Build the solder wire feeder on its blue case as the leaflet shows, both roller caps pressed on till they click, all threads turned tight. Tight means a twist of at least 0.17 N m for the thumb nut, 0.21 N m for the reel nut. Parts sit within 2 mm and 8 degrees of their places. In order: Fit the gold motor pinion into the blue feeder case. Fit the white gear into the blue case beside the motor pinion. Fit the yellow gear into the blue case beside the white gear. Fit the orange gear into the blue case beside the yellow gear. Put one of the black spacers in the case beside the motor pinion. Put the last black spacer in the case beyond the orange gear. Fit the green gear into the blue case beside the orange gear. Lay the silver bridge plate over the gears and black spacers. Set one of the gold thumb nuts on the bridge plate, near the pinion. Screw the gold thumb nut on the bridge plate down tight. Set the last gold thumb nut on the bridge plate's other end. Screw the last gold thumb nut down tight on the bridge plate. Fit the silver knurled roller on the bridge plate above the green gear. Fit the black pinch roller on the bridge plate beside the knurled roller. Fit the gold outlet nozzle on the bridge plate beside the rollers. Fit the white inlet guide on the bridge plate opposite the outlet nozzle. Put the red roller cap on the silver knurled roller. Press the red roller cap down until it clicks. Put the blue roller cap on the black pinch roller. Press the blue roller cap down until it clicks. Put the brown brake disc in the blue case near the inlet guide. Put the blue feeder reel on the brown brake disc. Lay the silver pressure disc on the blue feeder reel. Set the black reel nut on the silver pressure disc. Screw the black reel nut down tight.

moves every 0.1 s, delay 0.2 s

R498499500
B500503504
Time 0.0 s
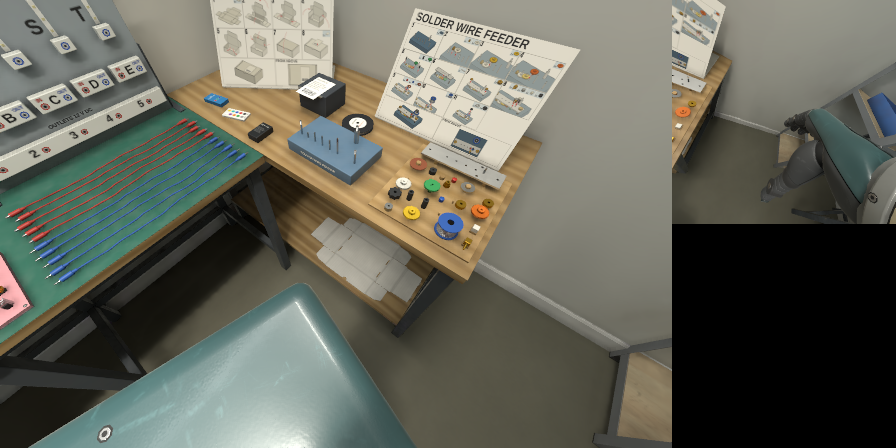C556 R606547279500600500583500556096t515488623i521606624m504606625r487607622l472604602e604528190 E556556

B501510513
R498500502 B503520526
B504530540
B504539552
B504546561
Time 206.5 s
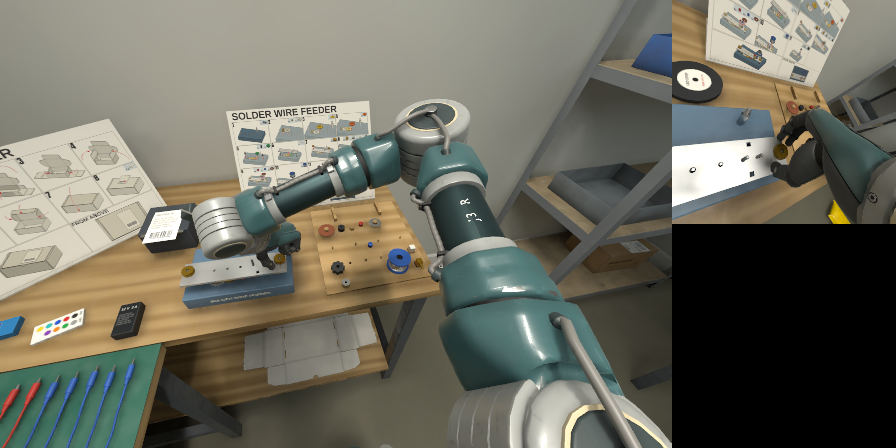C544 R467615341499600501545499589034t515523624i524571626m505571626r490541561l478540556e533544335 E469544

R520486495r500500502
R537497493500500499500l501500501
R547510493499499499500l501500501
R549520493e546509493
R547524492499499500500e544511490
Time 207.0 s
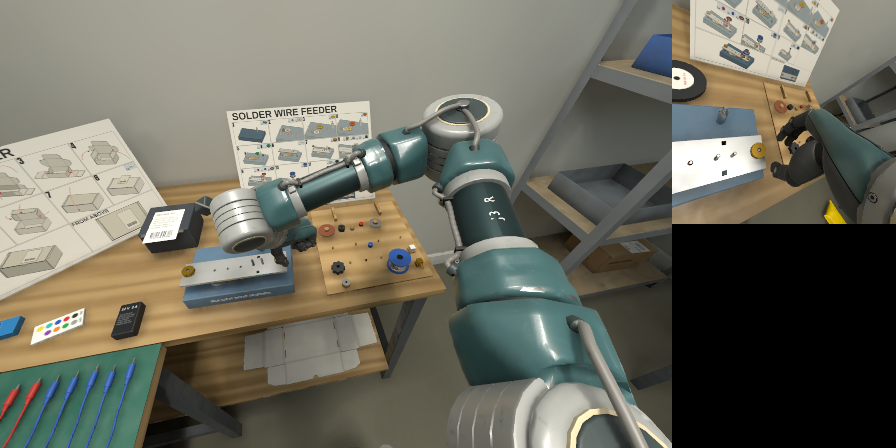C544 R478611340500600501545499589033t515523624i524571626m506571626r490541566l478539559e542542335 E469544

R544523492500499499500e544512489
R538520493500499499500e537513488
R530516495500499499500e532508489
R520512496
R512508497
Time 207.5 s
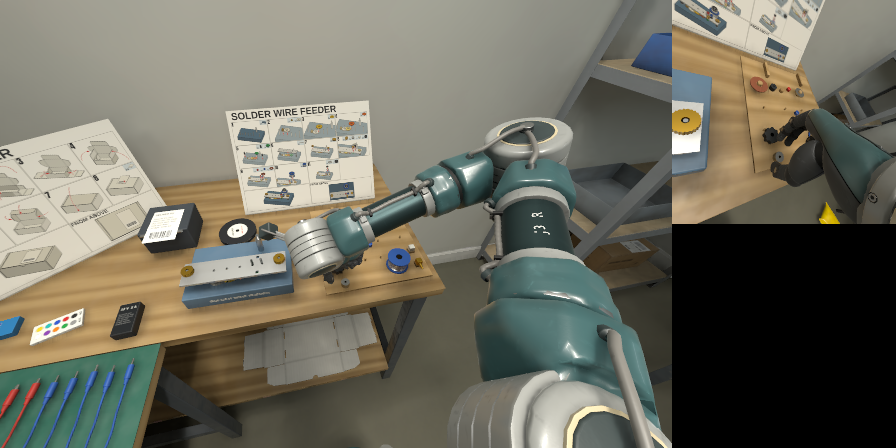C544 R501622336500600500543500590033t515523624i524571626m506571626r490541566l479539560e565548329 E469544

R505504498
R501501499
hold
hold
R499505500
R498511500
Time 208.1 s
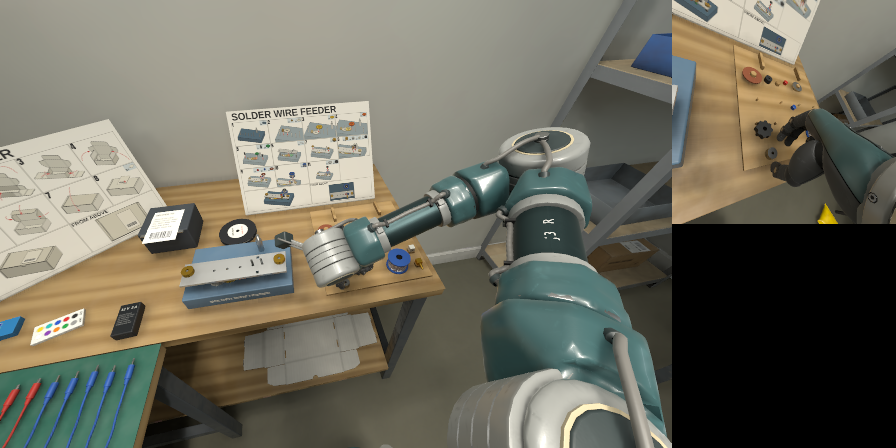C544 R505626336501600500543500590033t515523624i524571626m506571626r490541566l479539560e571550327 E469544

R498514500
R499512500
R500509499
R500506498
R500503499
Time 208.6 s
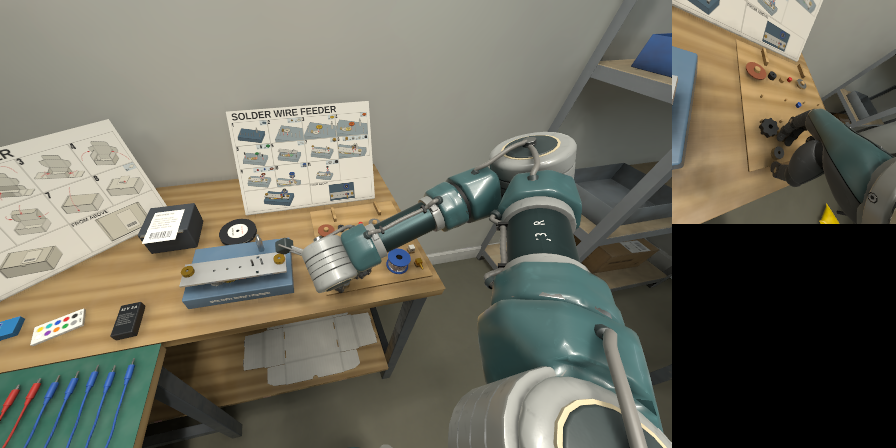C544 R505631336501600500543500590033t515523624i524571626m506571626r490541566l479539560e569552328 E469544

hold
hold
Rt500503500i500496500m500497500
Rt500505500i500494500m500495500
Ri500494500m500494500
Rt500504500i500493499m500494499
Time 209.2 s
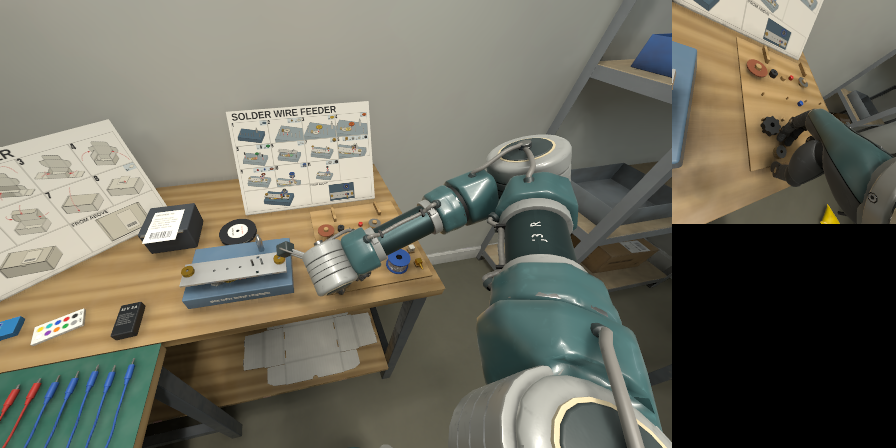C544 R505632337500600500543500590032t515523624i524570626m506570626r490541566l479539560e569553328 E469544

Rt500499500i500493500m500494500
Ri500494500m500495500
Ri500494500m500495500
Ri499493499m500495500
Ri499493499m500495500
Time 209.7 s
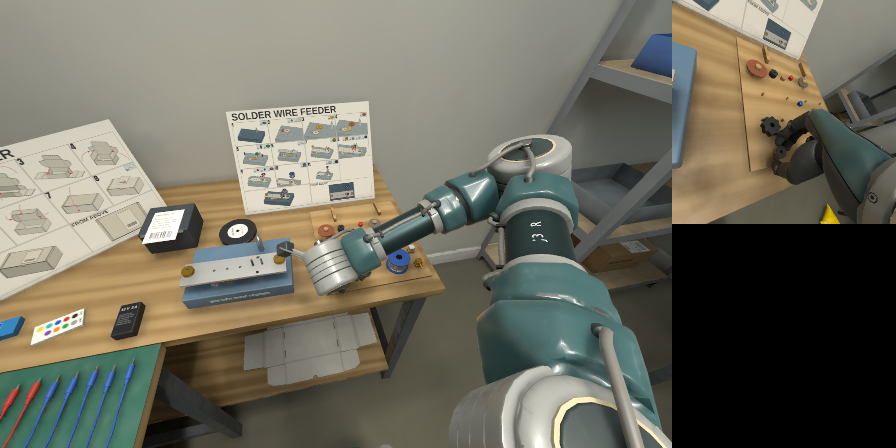C544 R505632337500600500543500590020t514526624i524561626m506561625r490541566l479539560e569553328 E469544

Ri500493500m500495500
Rm500495500
Rt501505499i499499499m500499499
R499501498t501512498i498498498m500498498r500500498l500500498
Rt502518496i498495497m500495497r500500497
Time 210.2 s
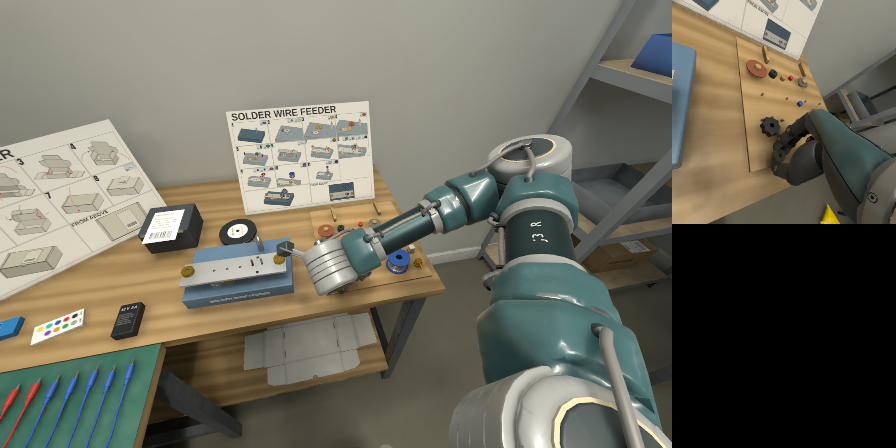C544 R505632337501600500543500590014t514524625i524553626m506554626r490541566l479539560e569553328 E469544

Ri499493497m500493497r500500497l501500497
Rt501517496i498491497m499492497r500500497
R500499499i498491497m499492496r500500497l501501498
R499492499500500500500m499492496r500500497l501500498
R495483499500499500500r500500497l500500498
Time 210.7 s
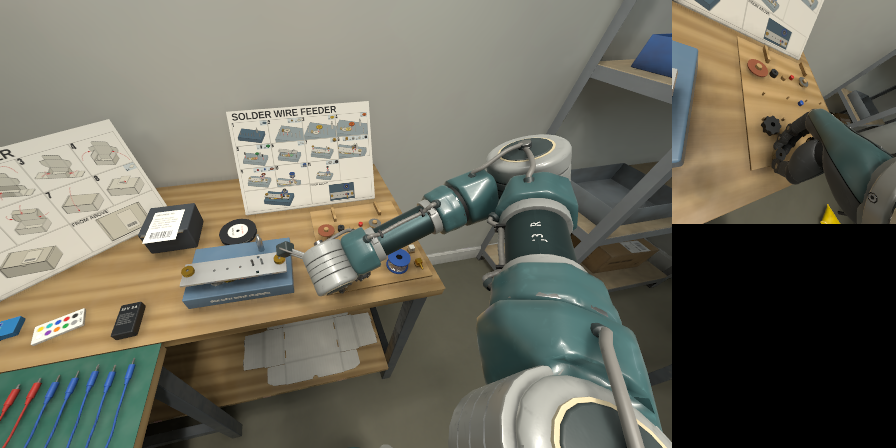C544 R505632336500600500543500590010t515528624i524553625m506554625r490540563l479539557e569553328 E469544

R485474499500497500500
R475470499500495500500r500501497l500500498e485484505
R465471500500493500500e474482508
R459473500500492500500r500501498l500501498e468484509
R456474500500492500500e467485509
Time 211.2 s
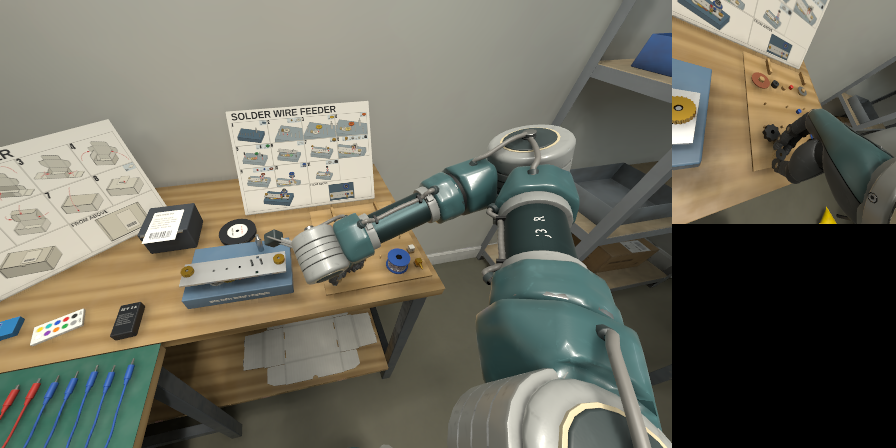C544 R499622336500600500539500592010t515528625i524553626m506554625r490541559l479540554e565548329 E469544

R456476500500492500500e467487507
R455481501500491500500t501516495r500501499l500501499e464489505
R453486501500491501500e464492504
R454491500500491501500e466495503
R457496500501492500500e467498502
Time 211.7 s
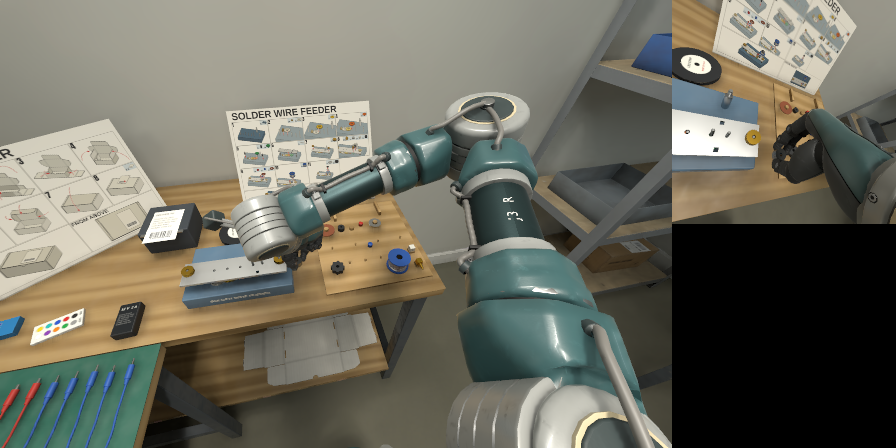C544 R476610338501600499525500597010t515528624i524553626m506554625r490542557l478541552e547540334 E469544

R464498500501493500500e472500501
R471498499500494501500e480500500
R481500499500496501500
R489502499
hold
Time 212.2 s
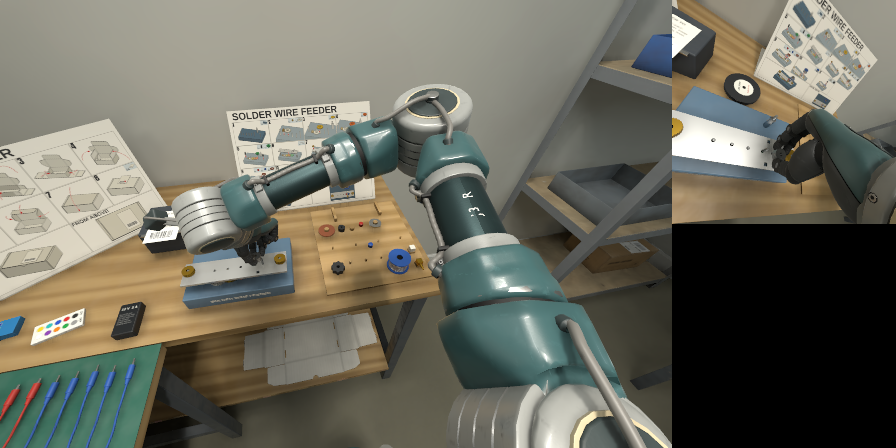C544 R456608338501600499511500599010t515528624i524553626m506554625r490542556l478541551e531539334 E469544

hold
R500500499
hold
hold
hold
R500500503
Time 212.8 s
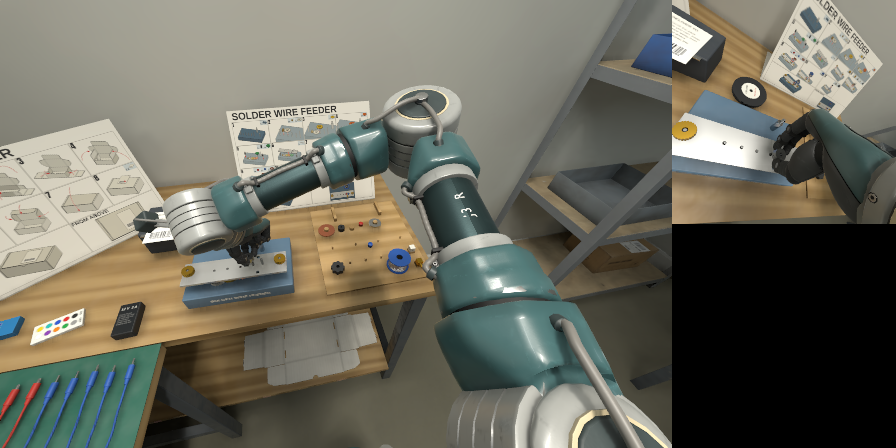C544 R453609338500600500509500600010t515528624i524553626m506554625r490542556l478541551e528539335 E469544

R500501506
R500501504
hold
hold
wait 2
R500500499
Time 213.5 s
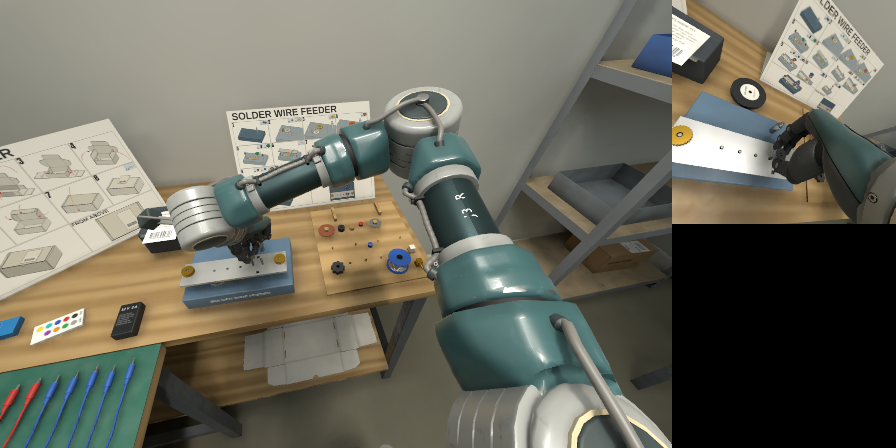C544 R453609340500600500509500600010t515528624i524553626m506554625r490542556l478541551e529540335 E469544

R500502499
R500504498
R499504498
R499503499
R500502499
R500502499
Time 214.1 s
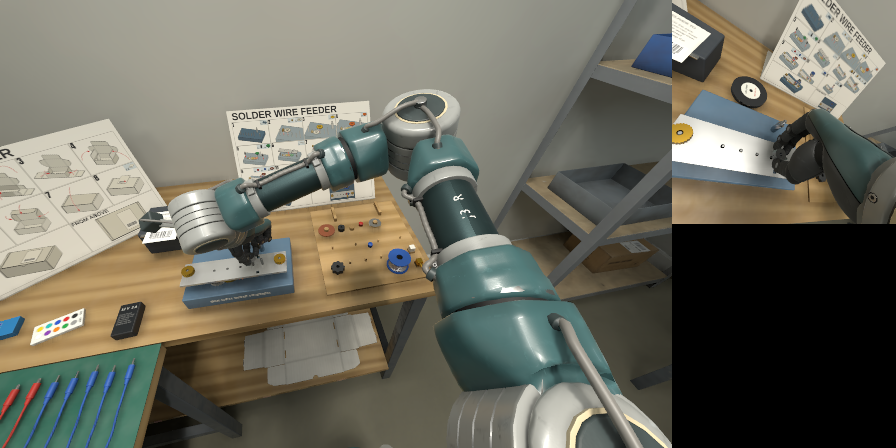C544 R453611340500600500509500600010t515528624i524553626m506554625r490542556l478541551e528541335 E469544

R500502499t500516496i498492497r499501500
R499503499
R499504499
R500504498
R500505498
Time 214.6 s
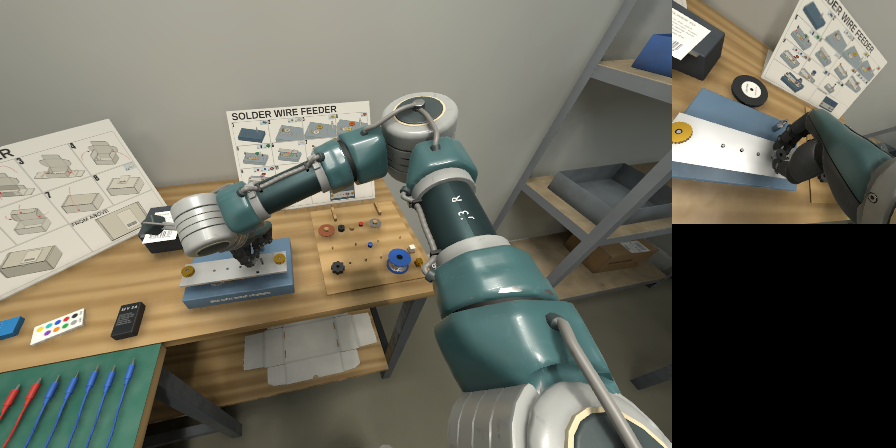C544 R453612340500600500509500600010t514528624i524552626m506554625r490543556l478542551e528542335 E469544

R500505499
R500505499
R500504499
R500503499
hold
